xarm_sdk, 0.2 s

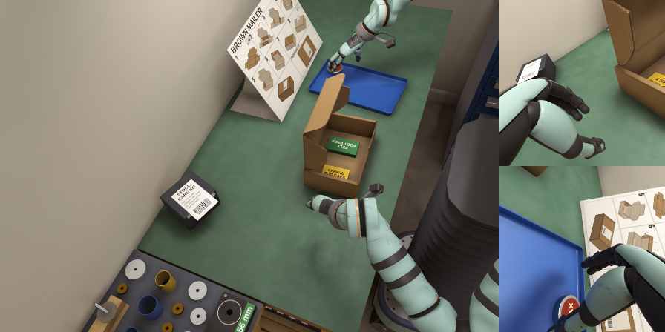R 530 -347 71, 17 -17 -97, 71 70 0, 81, tips 13 -9 104, 18 87 105, 3 87 105. L 403 227 122, -4 -35 -94, -100 10 0, 36, tips 12 -15 105, 18 -63 105, 3 -63 105. Base. Camera 273 698 996, 34 -49 -81, -90 -41 -13
right.set_servo_cartesian([530.1, -346.8, 70.5, -179.8, 13.8, 134.6])
right.set_gripper_position(850)
right.move_thumb(12.6, -8.6, 103.8)
right.move_index(17.7, 87.1, 104.9)
right.move_middle(3.3, 87.4, 105.5)
left.set_servo_cartesian([402.8, 227.0, 121.9, 179.9, -20.3, -95.6])
left.set_gripper_position(376)
left.move_thumb(12.4, -15.1, 104.9)
left.move_index(17.8, -63.3, 105.4)
left.move_middle(3.3, -63.4, 105.2)
base.move(0.0, 0.0, 0.0)

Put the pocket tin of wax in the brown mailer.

right.set_servo_cartesian([560.4, -371.0, 56.7, -179.9, 14.0, 134.3])
right.move_thumb(12.6, -8.8, 104.3)
right.move_index(17.6, 87.0, 104.9)
right.move_middle(3.3, 87.2, 105.5)
left.set_servo_cartesian([402.5, 227.0, 121.9, 179.9, -20.3, -95.6])
left.set_gripper_position(374)
left.move_index(17.8, -63.7, 105.4)
left.move_middle(3.3, -63.2, 105.2)
